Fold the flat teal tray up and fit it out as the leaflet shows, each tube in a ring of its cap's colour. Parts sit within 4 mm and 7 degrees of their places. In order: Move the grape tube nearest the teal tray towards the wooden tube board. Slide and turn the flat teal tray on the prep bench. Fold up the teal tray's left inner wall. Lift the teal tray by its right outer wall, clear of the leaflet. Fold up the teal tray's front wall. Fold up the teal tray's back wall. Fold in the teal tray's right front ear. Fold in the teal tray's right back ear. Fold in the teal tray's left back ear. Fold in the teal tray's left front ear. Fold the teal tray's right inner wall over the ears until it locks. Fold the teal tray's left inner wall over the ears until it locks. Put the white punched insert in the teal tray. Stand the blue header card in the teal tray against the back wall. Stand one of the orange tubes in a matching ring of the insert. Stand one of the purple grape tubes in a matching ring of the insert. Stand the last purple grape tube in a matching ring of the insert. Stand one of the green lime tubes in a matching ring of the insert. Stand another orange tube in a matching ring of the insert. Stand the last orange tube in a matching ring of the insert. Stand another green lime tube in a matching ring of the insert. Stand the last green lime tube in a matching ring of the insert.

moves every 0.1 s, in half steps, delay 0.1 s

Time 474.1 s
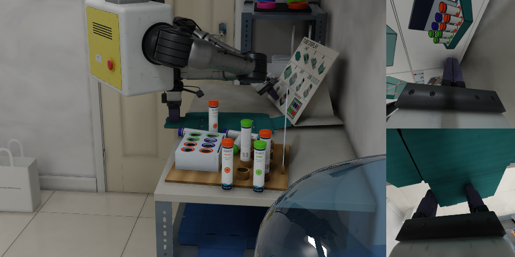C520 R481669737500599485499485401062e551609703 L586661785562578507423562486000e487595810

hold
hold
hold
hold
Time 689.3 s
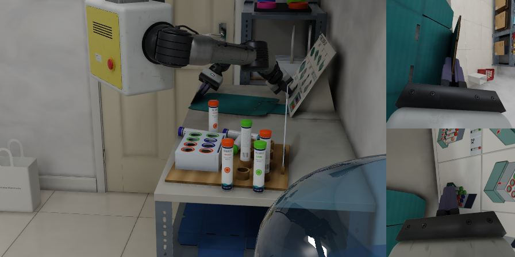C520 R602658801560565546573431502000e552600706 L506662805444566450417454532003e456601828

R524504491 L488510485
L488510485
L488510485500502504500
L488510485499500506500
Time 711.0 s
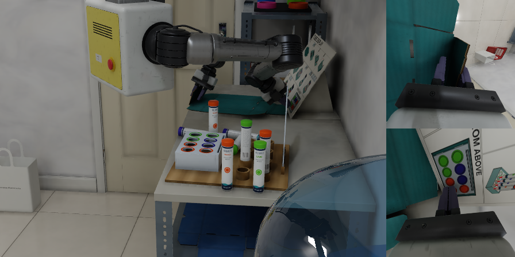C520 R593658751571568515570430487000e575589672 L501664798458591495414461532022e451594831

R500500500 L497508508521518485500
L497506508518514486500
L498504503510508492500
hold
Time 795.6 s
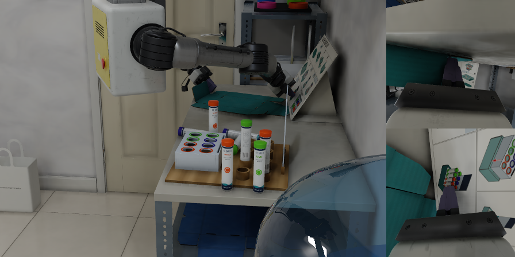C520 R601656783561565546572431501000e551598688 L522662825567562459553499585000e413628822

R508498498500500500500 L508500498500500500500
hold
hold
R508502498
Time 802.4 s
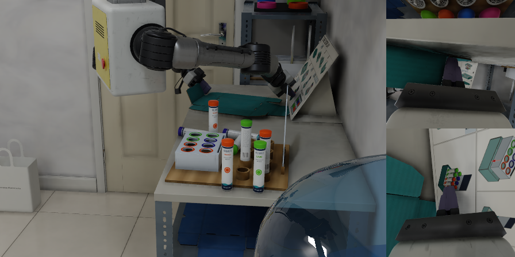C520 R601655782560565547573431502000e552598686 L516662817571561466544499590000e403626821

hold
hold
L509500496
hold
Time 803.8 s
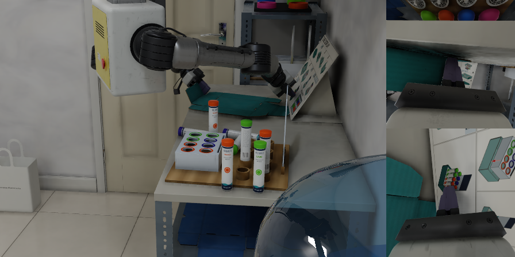C520 R601655782560565548573431502000e552598686 L515662816572561467543499590000e402625820

L504500490498498499500
L504500490
hold
L502502489
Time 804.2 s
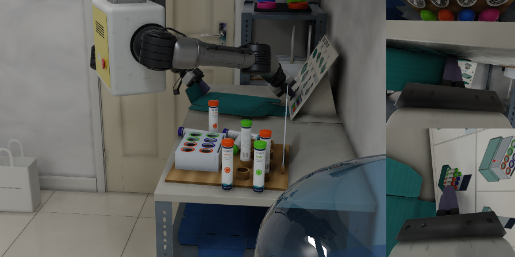C520 R601656782560565547573431502000e552598686 L515662815572561467542499591000e401625820

L503502488499498502500
L503502488
L502500489
L504498493
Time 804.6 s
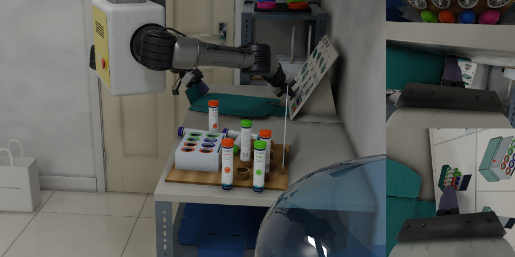C520 R601656782560565547573431502000e552598686 L514662814572562468541499591000e401625820

L504500490
L503502488500498500500
hold
L503500488
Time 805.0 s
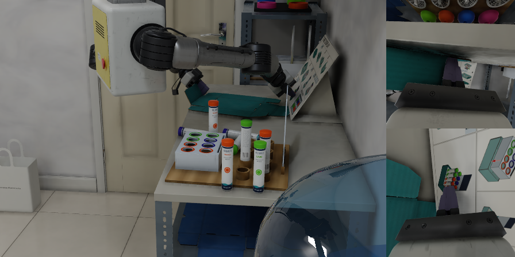C520 R601655782560565547573431502000e552598686 L513662814572562469540499592000e400625820

L504500493
L504500493
L504500493498498499500
hold
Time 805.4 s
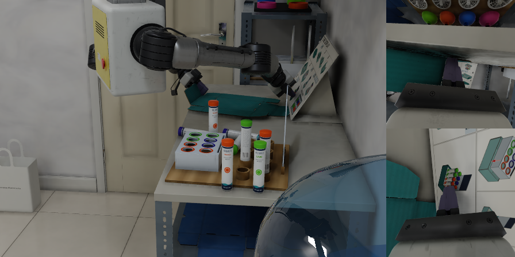C520 R601656782560565547573431502000e552598686 L513662813573561469539499592000e399625819

L507500493
hold
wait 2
R531502488 L507482504
R524502491 L511464516
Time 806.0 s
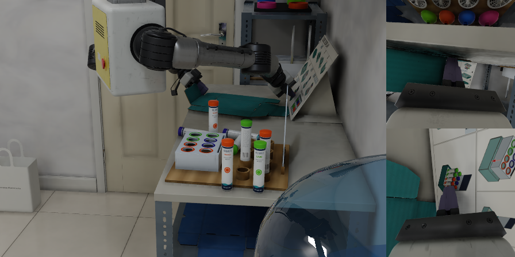C520 R601656782560565547573431502000e552598686 L513662813573561469539499592000e399624819

R517500496 L529452525
R509498496 L551450527
R494494491499500497500 L575462511
R477490484 L590480495
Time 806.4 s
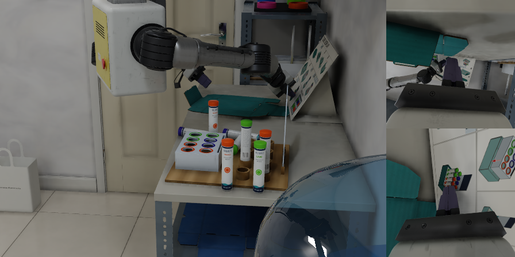C520 R601656782561564546572431502000e553598685 L520652818573561469539500592000e408621825

R466490474493490500500e525472464 L598492483
R463492468486478500500e529462461 L598496478
R466492465482472503500 L599496469499508497500
R469490462479470503500 L598498460498516492500
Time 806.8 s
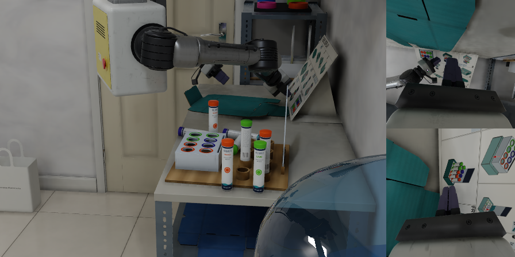C520 R594653776556567548571431514000e558591677 L541650814573561468540500592000e429630824

R471492459479470503500 L593502452497522489500
R474496455479472503500 L588506449496524491500
R476500443482476503500 L588506446496524491500
R480500429486480503500 L588506446496524488500
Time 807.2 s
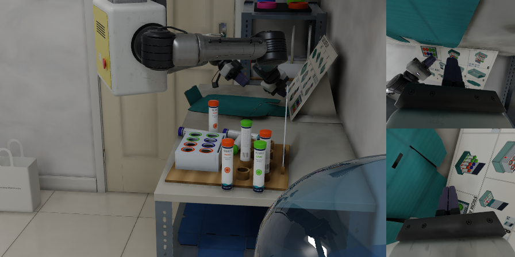C520 R588652767544576548567436539000e563584668 L561651804570555455555499584000e451638817

R482504411486480503500e524466428 L589506444496524488500
R482508400485478502500e521462424 L587508443497526489500
R483508395485478502500e517462419 L588506446497526489500
R485508394485478502500 L584506448496524491500
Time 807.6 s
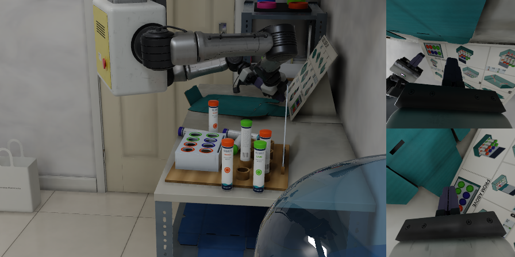C520 R584653747536581546560442555000e568576651 L580652791564548440570495571000e473640807

R493510401485476502500 L576508453496522491500
R503514412483476504500 L567514459496520491500
R527524434482476503500e503496462 L547526473499512494500
R550532458482474503500e502514485 L526538488
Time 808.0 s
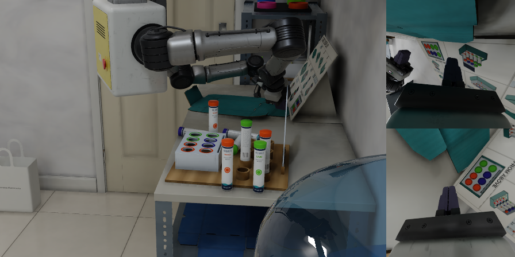C520 R583655727527587541550451571000e569572638 L596655781557542429580492560000e491637797

R550534479485480502500e502528497 L508538498
R538530495490486501500e502538501 L499532502500500500500
R527524505e501536506 L496524502
R521522508 L496522502
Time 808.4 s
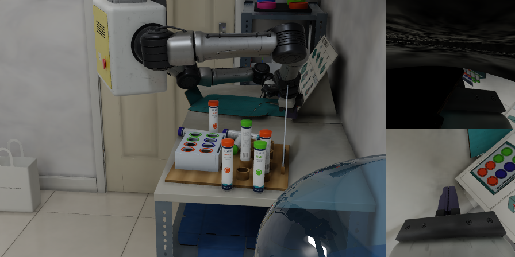C520 R593662723520591536541459582000e569579638 L598661781556541429580492559000e493637794

R512514507 L494520501
hold
hold
hold
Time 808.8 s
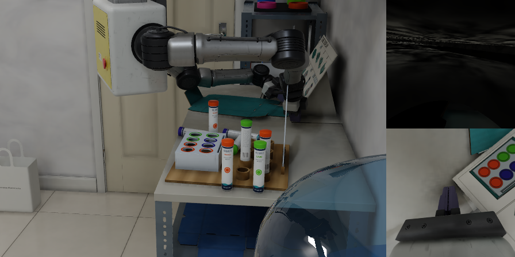C520 R595664724520591536541459582000e569581639 L598662781557541428580491559000e492638794

L498514499
R498500499
hold
hold
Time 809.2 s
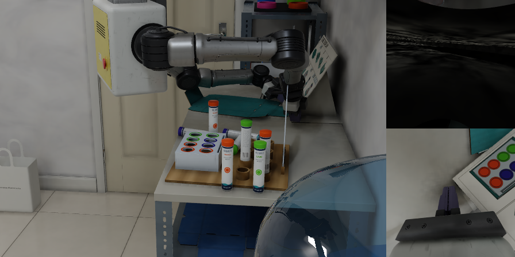C520 R595664724521591536541459582000e569580639 L598663781557541429580491559000e492638794

hold
hold
hold
hold
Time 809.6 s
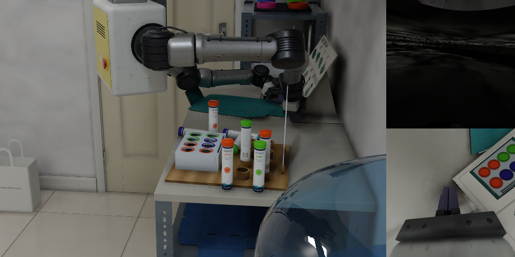C520 R595664724521591536541459582000e569580639 L598663781557541429580491559000e492638794

hold
hold
hold
R497502501 L496510500
R493502503 L494510499
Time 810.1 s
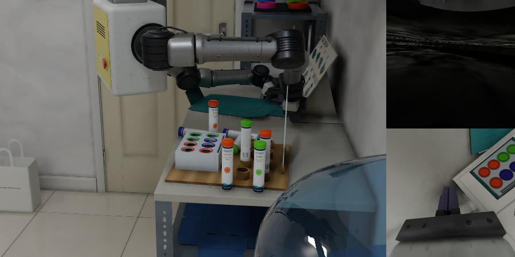C520 R595664724521591536541459582000e569581639 L598663781557541429580491559000e492638794

R491502506 L491510499
R491502506 L491510499
R492502505 L492504497
R494502506 L492504497
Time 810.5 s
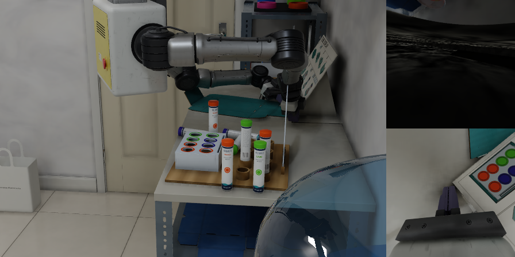C520 R593665726521591536541459582000e569581640 L596664781556542429581492559000e491639795

R496502507 L495506497
R499500509 L498506496
R499500509 L497508493
R500500507
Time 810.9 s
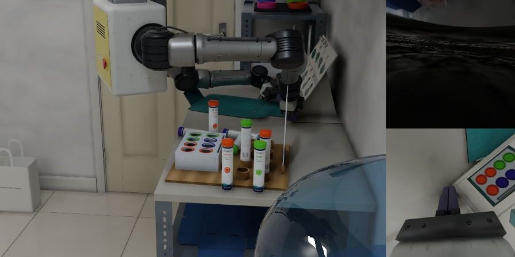C520 R593665728521591536541459582000e569581642 L596664781556543429581492559000e490639795

L497508493
hold
R501502503
hold
hold
